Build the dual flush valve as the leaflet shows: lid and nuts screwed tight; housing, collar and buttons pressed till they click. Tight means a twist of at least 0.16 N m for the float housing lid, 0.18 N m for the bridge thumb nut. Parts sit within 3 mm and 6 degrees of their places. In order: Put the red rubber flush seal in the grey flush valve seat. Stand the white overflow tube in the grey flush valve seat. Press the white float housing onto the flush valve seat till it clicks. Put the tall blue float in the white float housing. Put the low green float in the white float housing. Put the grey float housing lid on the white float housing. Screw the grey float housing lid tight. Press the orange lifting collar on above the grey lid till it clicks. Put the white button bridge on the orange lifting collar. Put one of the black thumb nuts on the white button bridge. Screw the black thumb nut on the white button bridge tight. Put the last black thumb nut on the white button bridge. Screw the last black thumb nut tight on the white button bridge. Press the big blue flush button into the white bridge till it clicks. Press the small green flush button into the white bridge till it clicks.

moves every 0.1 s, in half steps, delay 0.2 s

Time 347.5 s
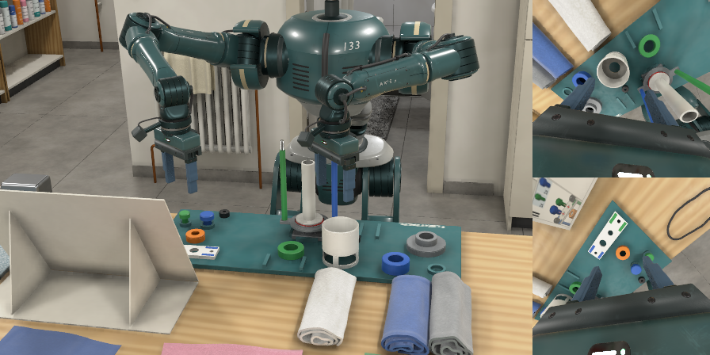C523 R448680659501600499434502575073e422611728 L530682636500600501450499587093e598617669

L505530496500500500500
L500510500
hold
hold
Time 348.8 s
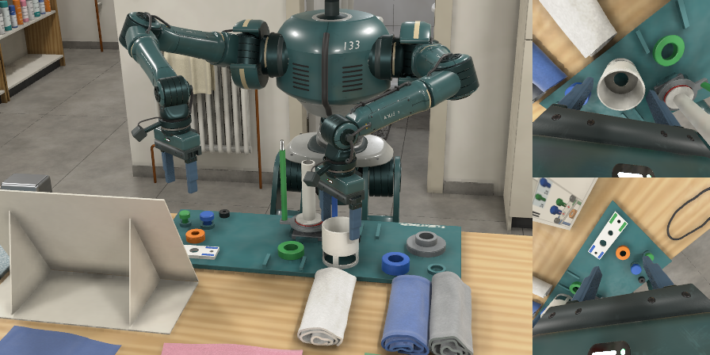C523 R448680658501600499434502575073e422611728 L532700633500600501450499587094e597627667

L500500500
hold
L500500500500500500460
L500500500500500500460
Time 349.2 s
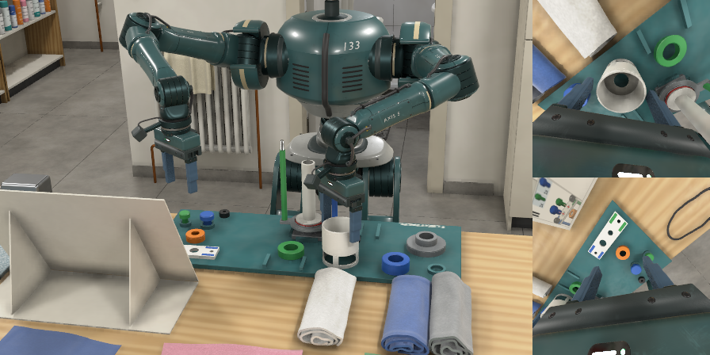C523 R448680659501600499434502575073e422611728 L532700633499600501450499587094e597628667

L500500500500500500460
L500500500500500500460
L500498500500500500490
L500488500500500500490
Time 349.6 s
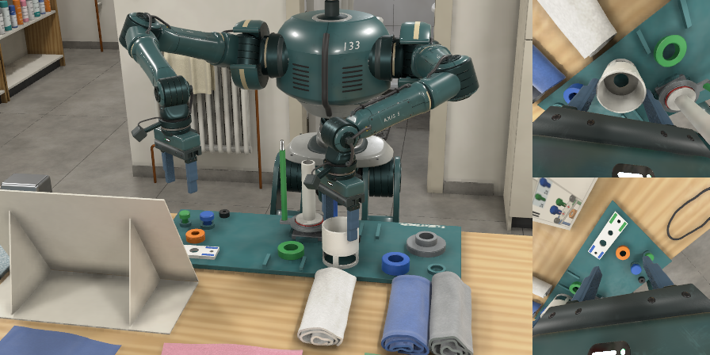C523 R448680658501600499434502575073e422611728 L532700633499600501450499587077e597628667

L500476500500500500490
L500460500
L500450500
L500452500
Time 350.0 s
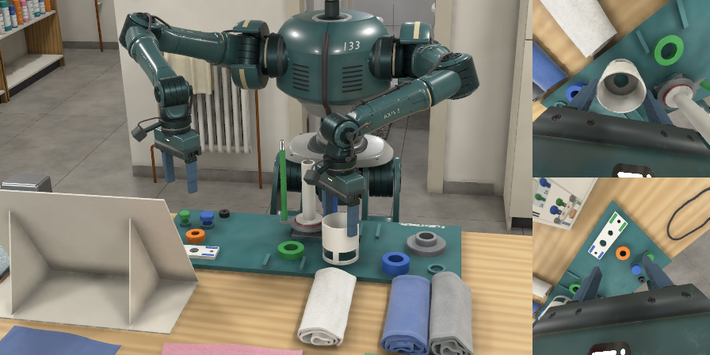C523 R448680658501600499434502575073e422611728 L532697633500600501450499587077e598627667

L500464500
L500480500
hold
hold
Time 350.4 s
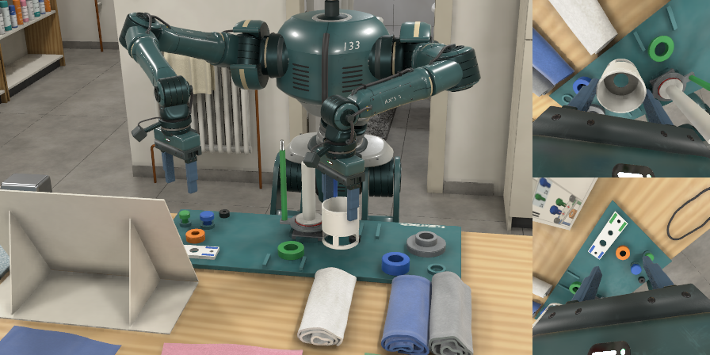C523 R448680658501600499434502575073e422611728 L532688633499600501450499587077e598623668

L500482500
L497460501
L487436502
L476422508e476462508
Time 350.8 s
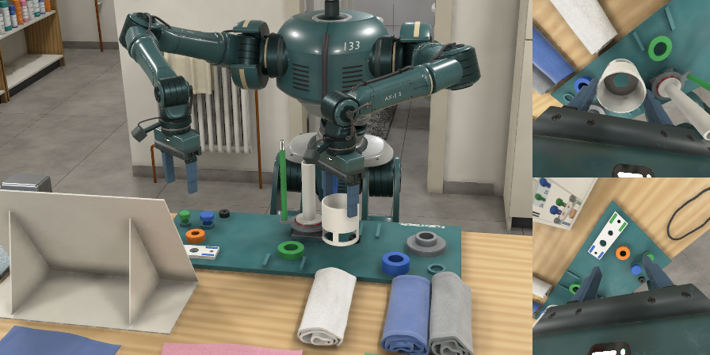C523 R448680658501600499434502575073e422611728 L532684633499600501450499587077e598621669

L461414513e465456511
L451414519e455458512
L448420529e454462514
L449426541e459464517
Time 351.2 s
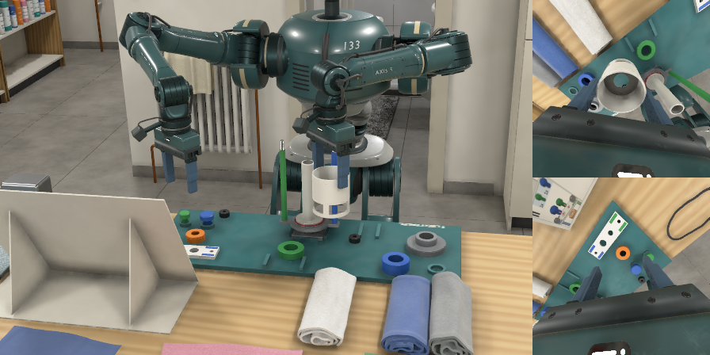C523 R448680658501600499434502575073e422611728 L524667636500600501450499587077e592612671

L456436558500502500500e473464517
L468448574e489466517
L484470582500502500500e511472513
L499490583e525480509
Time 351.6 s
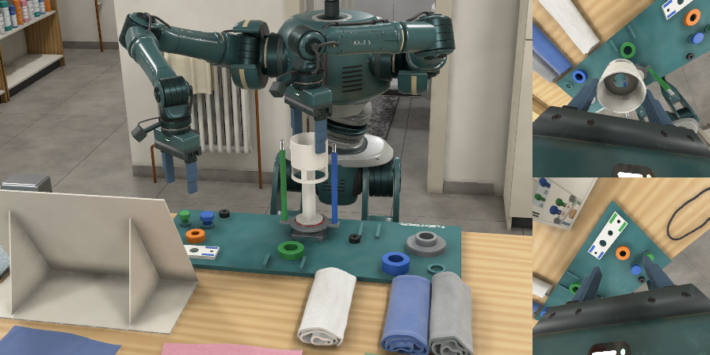C523 R448680658501600499434502575073e422611728 L516654645500600500451499587077e586606674

L509500573502502501500e529486504
L510506557502502501500e525490504
L508514536
L505524516
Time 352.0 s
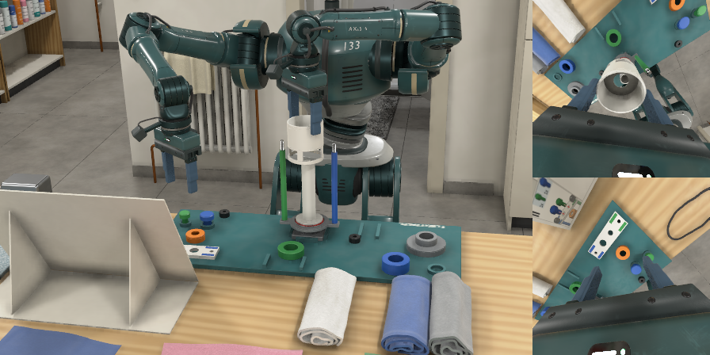C523 R448680658501600499434502575073e422611728 L516651662499600500452499588077e590602676

L503534504
L502540501
L500526500
L500510500
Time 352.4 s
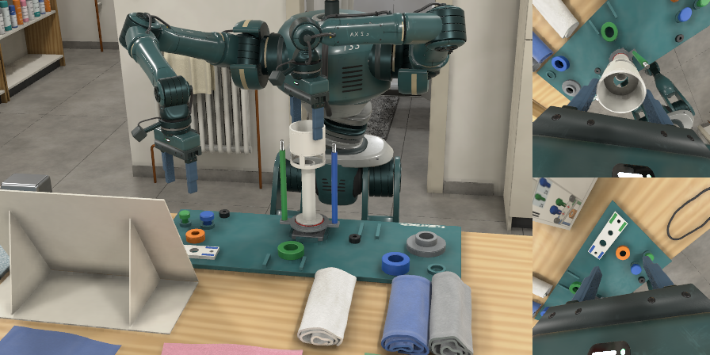C523 R448680658501600499434502575073e422611728 L517658666500600501452499588077e592603675

hold
hold
L500504500
L500512500
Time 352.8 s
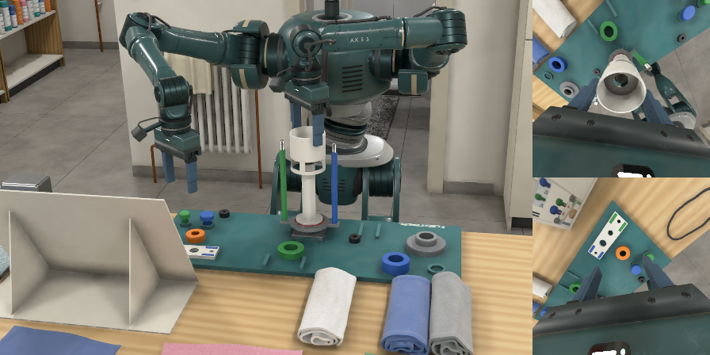C523 R448680658501600499434502575073e422611728 L517660666500600501452499588077e592604674

L500514500
L500514500
L500512500497500501500
L500510500
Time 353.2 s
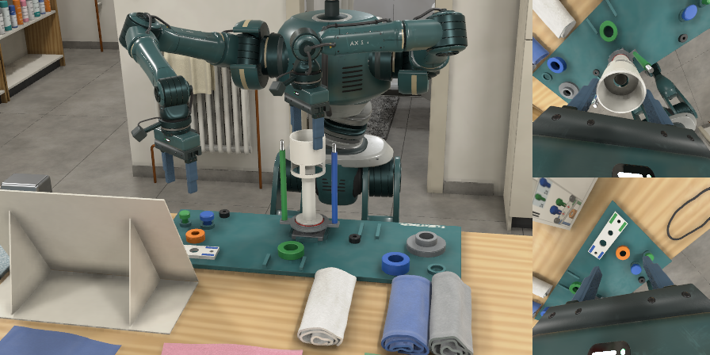C523 R448680658501600499434502575073e422611728 L517662666499600501452499588077e592605674

L500508500500500500500
L500510500
hold
hold
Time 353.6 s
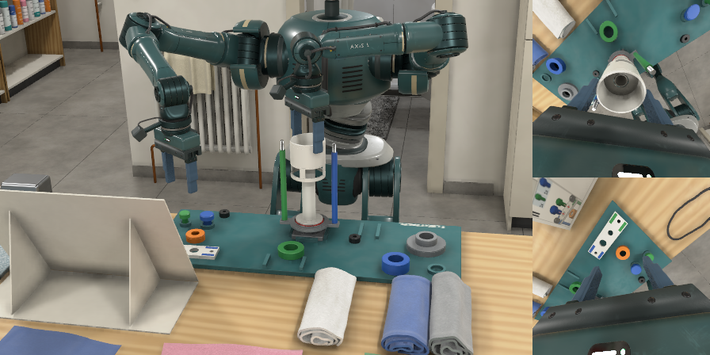C523 R448680658501600499434502575073e422611728 L517665666499600500452499588077e593606673

hold
hold
L500510500
L500522500
L501536498
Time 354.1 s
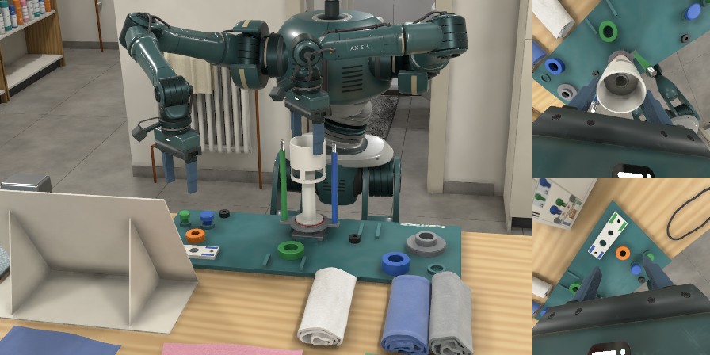C523 R448680659501600499434502575073e422611728 L517666666499600500452499588077e593607673

L501542498e500512496
L501548498
L500548500
L500550500
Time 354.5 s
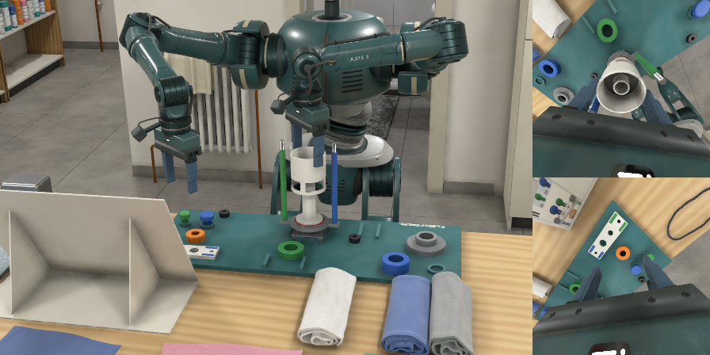C523 R448680658501600499434502575073e422611728 L517673665499600500452499588077e592609672

L500550500
L500548500
L500544500
L500536500
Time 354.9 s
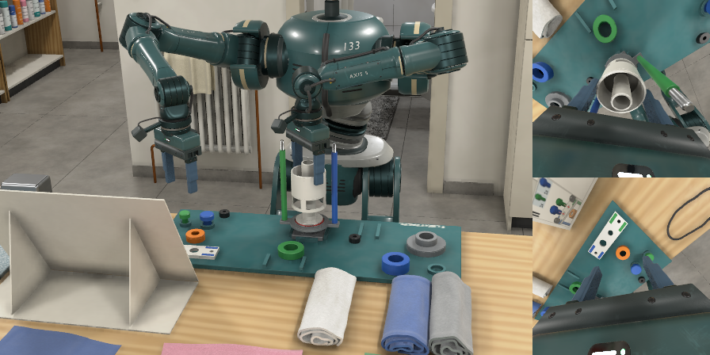C523 R448680658501600499434502575073e422611728 L517684665499600500452499588077e592614670

L500528500e496506498
L500520500
L500512500
L500514500
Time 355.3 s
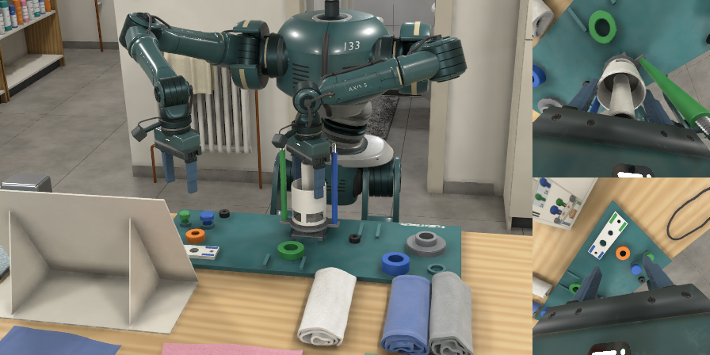C523 R448680658501600499434502575073e422611728 L517691666499600500452499588077e591618669

L500516500
L500516500
hold
L500508500
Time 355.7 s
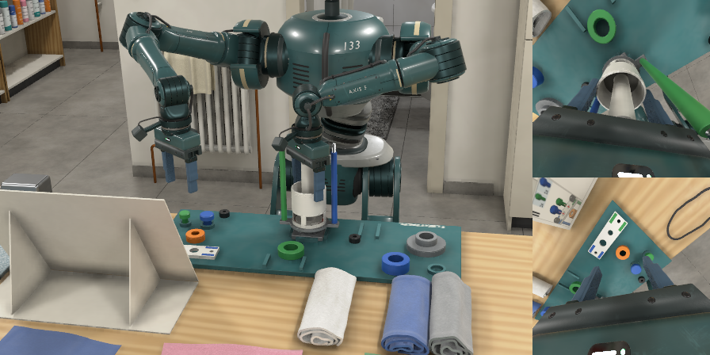C523 R449680659501600498434502575073e422611728 L517692666499600501452499588077e591618669

L500500500
L500494500
L500492500
hold
L500494500
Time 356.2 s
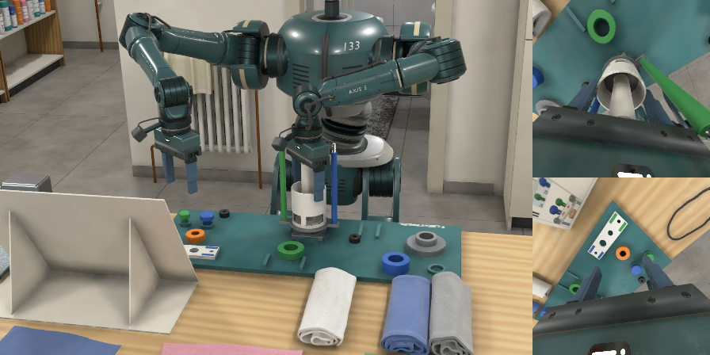C523 R448680658501600499434502575073e422611728 L517692665499600501452499588077e591618669

hold
hold
L500504500
L500510500
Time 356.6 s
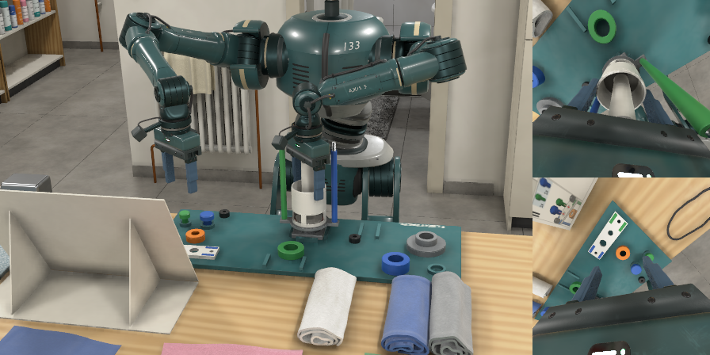C523 R448680658501600499434502575073e422611728 L517692666499600500452499588077e591618669

hold
L500502500500500500514
L500500500500500500509
hold
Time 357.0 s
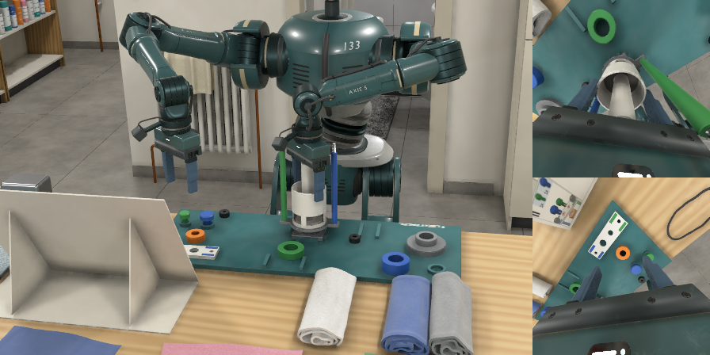C523 R449680659501600498434502575073e422611728 L517692665499600501452499588077e591619669

hold
hold
hold
L500484500
L500466500
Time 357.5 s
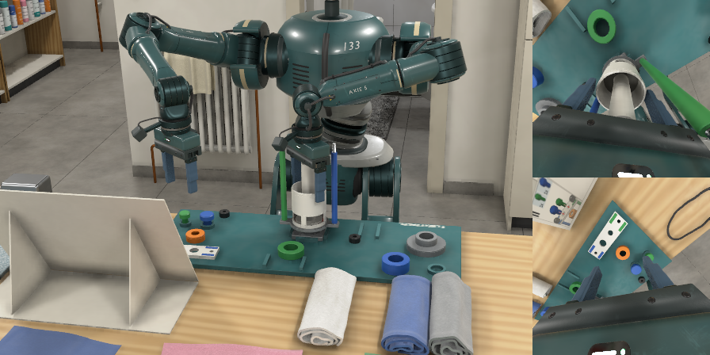C523 R448680658501600499434502575073e422611728 L517692666499600501452499588086e591619669

L500456500
L502452501
L502438496500498500500e506468510
L507426490501494498488e509460514
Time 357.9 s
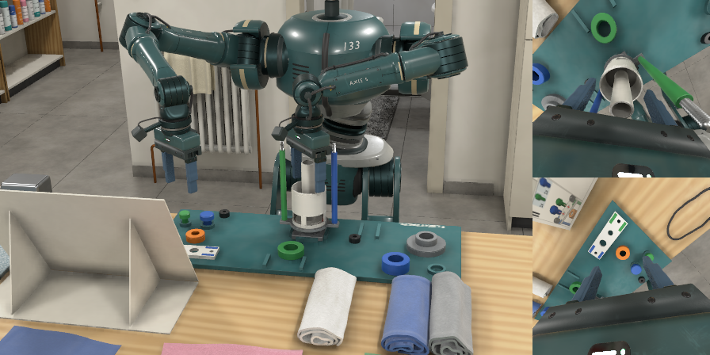C523 R448680659501600499434502575073e422611728 L517685665499600501452499588086e592616670

L517428473500490500500
L531440455500488500500
L549466438500486500500
L560490430500486500500
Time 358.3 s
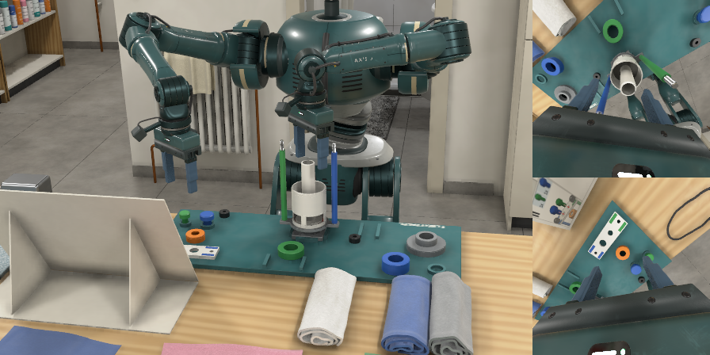C523 R448680659501600498434502575073e422611728 L520671661499600500448499585074e594609672

L570512428500486500500e546512499
L573526430500486500500e547516500
L573538435500486500500e546524499
L573548439501488498500e541530499
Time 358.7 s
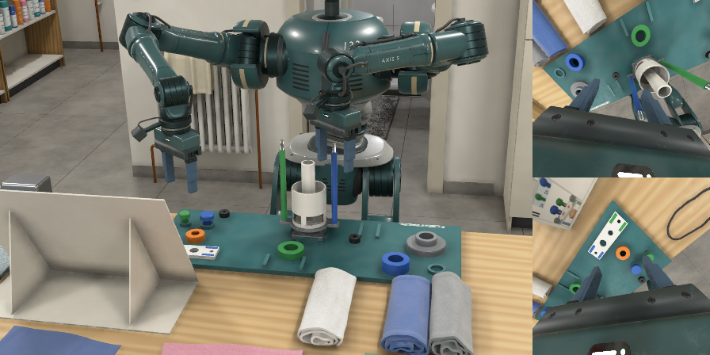C523 R448680658501600498434502575073e422611728 L535670644499600500438499578074e606611672

L569554442500490500500e537532499
L566562444498492499500e530534498
L559570448e522538496
L551576450500498500500e514542494
